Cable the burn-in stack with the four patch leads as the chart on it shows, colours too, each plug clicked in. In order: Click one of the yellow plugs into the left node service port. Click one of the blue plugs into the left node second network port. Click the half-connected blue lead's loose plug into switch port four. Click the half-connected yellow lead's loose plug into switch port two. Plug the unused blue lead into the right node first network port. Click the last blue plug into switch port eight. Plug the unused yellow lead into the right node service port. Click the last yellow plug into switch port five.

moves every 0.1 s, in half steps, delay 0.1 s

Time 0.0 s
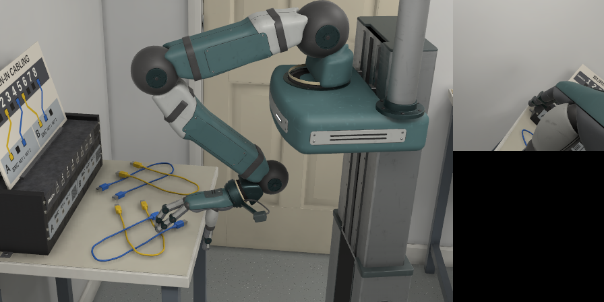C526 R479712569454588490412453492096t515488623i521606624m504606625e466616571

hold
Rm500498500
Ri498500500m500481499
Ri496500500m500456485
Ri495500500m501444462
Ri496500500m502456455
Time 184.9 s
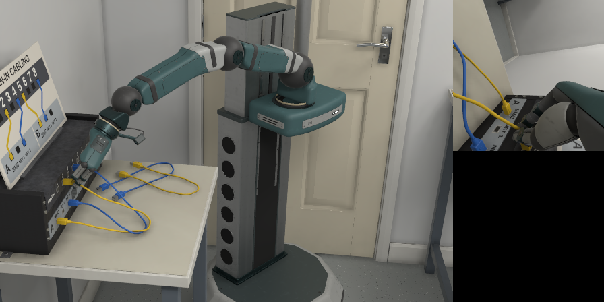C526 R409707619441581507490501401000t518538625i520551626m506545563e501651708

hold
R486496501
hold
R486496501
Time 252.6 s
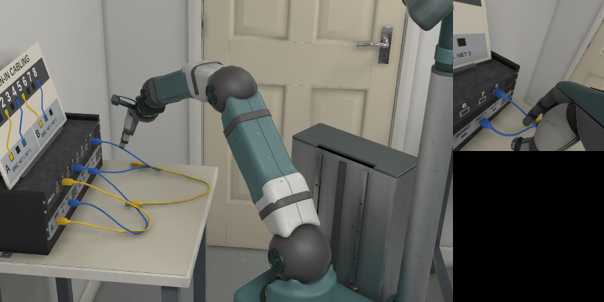C526 R434698661459591498494499600012t515528624i515566625m506544574e504623563

R549578440
R546576445500502500500
R537576457
R528574467499502498500
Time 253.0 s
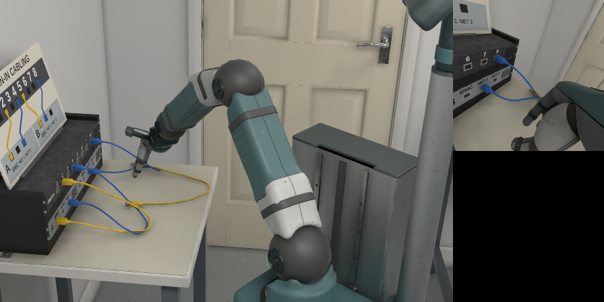C526 R444715649459591499495499600012t515528624i515566625m506544574e507618559

R515568483
R505554496
R502532499
R500510500
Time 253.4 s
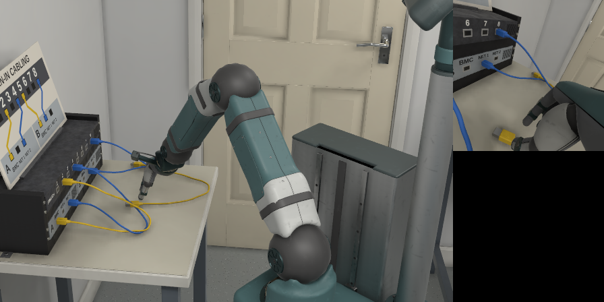C526 R447729646459591498496500600012t515528624i515566625m506544574e506621562

hold
R500500500
R497502500500500500500
R486512501500496497500
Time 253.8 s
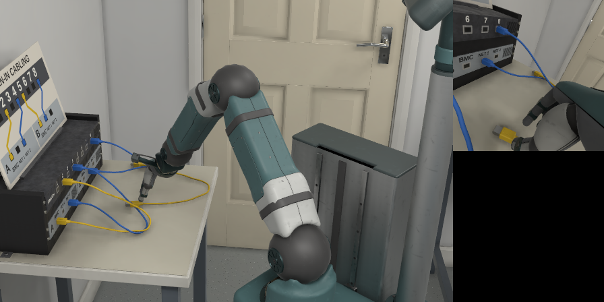C526 R447729646459591498496500600012t515528624i515566625m506544574e506622563

R473526501501490494500
R476530502
R484526500499496498500
R493514498500498500500
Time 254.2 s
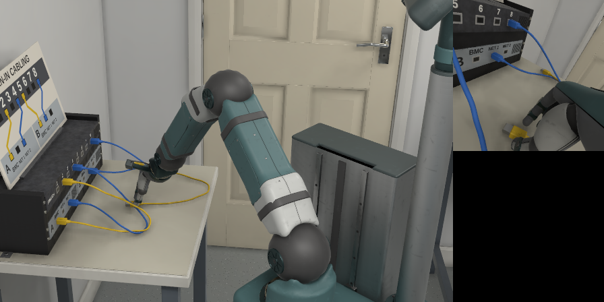C526 R443734646461592497491500600012t515528624i515566625m506544574e503626565

hold
hold
Rt500504500i500496500
hold
Ri500496500
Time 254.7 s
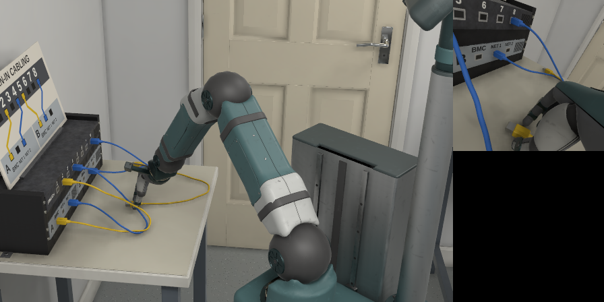C526 R442735646462592496491500600011t515529624i515565625m506544574e502627566

Rt500505500i500496500
Rt501506500i501496500
Ri501496500
Rt501508499i501495500
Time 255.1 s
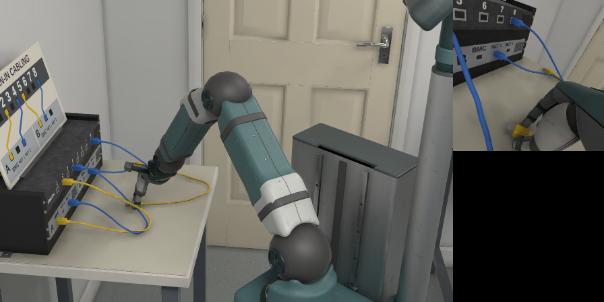C526 R442735646462592496490500600007t515531625i516560625m506544574e502627566

Rt501505499i500499500
Rt501509497i501495498m500500499
Rt501512496i501492496m500500497
Rt501513496i501490496
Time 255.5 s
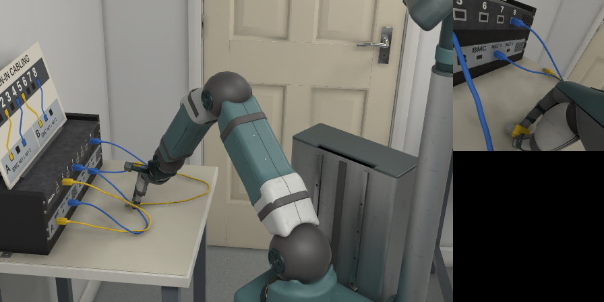C526 R442735646462592496490500600004t515532625i516559625m506544574e502627566

Rm500500497
Rm500500497
Rm500500497
Rm500500497
hold
Rm500500497
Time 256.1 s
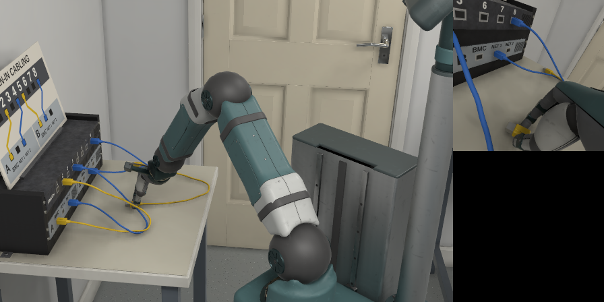C526 R442735646462592496491500600003t515533625i516558625m507544568e502627566

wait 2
R503504500501518520500t500511497i501493498m500500497
R507508499500534538500t500510497i501494498
R510510497502538547500t501508498m500501498
R507512497506534552500i501494498
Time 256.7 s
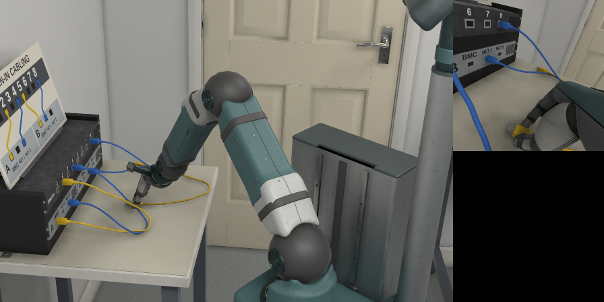C526 R442735646453588500499500600003t514534625i516559625m507544565e502626566

R506514495510530554500t501506498
R506514495511524552500t501506499i501494499m500500501
R505510496508514532500t501505499
Rm500499502
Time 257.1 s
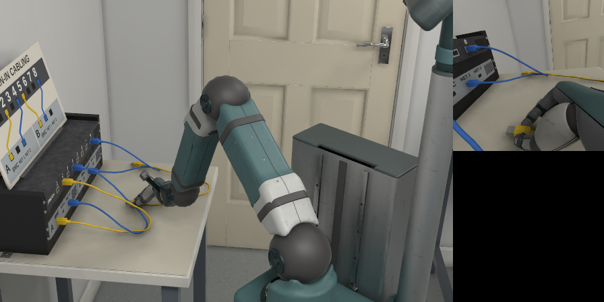C526 R442736645423560520525500597003t515535624i516560625m507545563e501631569

R500504500t500504499
hold
Rt500506498i501490496m500500501
Rt500513496i502484494
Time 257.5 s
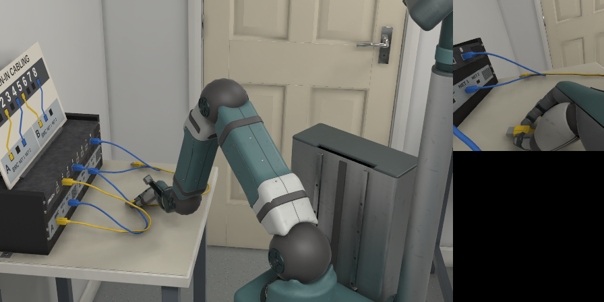C526 R442736645420556523527500596003t515535624i516560626m507544565e500632570

R501502502t501520492i504477490
R501498502t501521492m500500498
R500494500
R500482500t502518494i504481492m500501498
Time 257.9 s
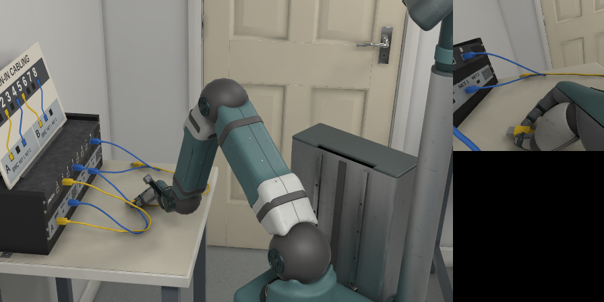C526 R442736645421556522527500596002t514535624i516559625m507544565e500632570

R497470503t501511497i502487496m500501498
R478454515499496496500t502509498i501489497
R453446530497492487500
R430456544495486481500i501490496
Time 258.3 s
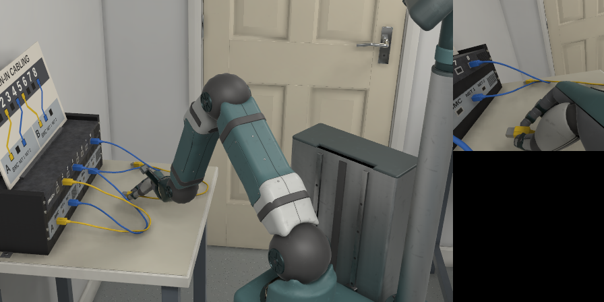C526 R439728648422558521525500597003t514534625i516559626m507545563e501628567

R419478550495484478500t502512497i501489496
R423492544496486483500t502514495i502487495
R431496532498488488500t502517494i502485494
R447500520501492494500t503519493i503483493
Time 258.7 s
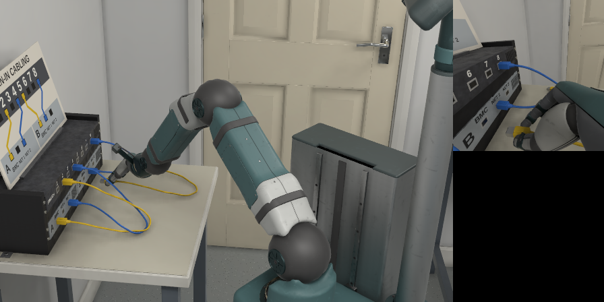C526 R422724657429569510515500599003t514534625i516558625m507545562e497631567

R461502509t503520493i504481492
R480502503500498500500t503518494i503483493
Rt502511496i501489496
R500500500t502510497i499491497
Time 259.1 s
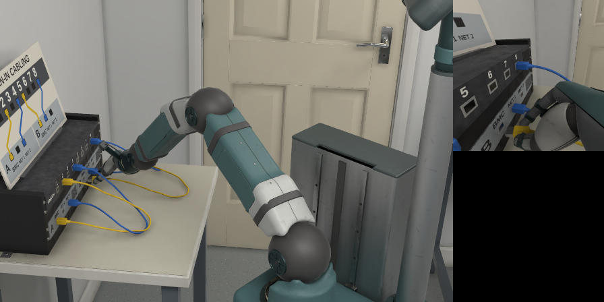C526 R415724658430571508511500599003t514534625i518558625m507545562e494636569

hold
hold
hold
R500500500500502503500
R497502503496506508500
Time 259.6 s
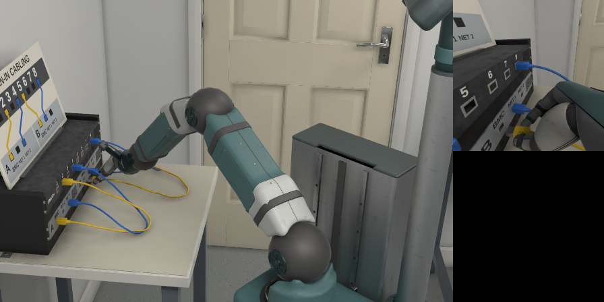C526 R415724658430571508511500599004t515533624i516559625m507545562e494637569

R494504505492508512500
R493502503495506509500
R494498499
R496498498
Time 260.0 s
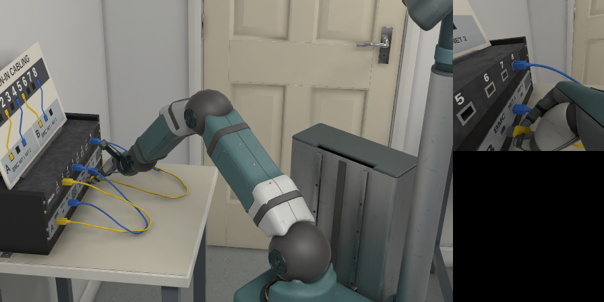C526 R414725659426566509516504599004t515533624i516559625m507545562e493638569

R494498499
R493500501
R493500501
hold
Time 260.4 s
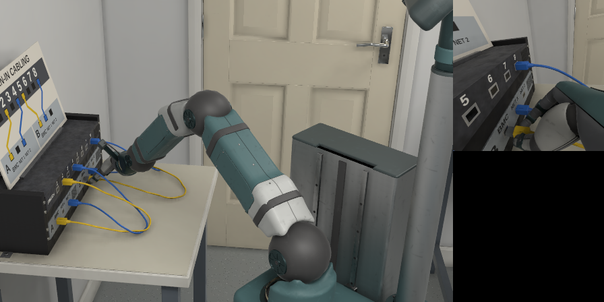C526 R413724659425566509515504599004t515533624i516559625m507545562e492638569

R498500501
R500502503497500500500
R500502503494502499500
R500502503492502499500
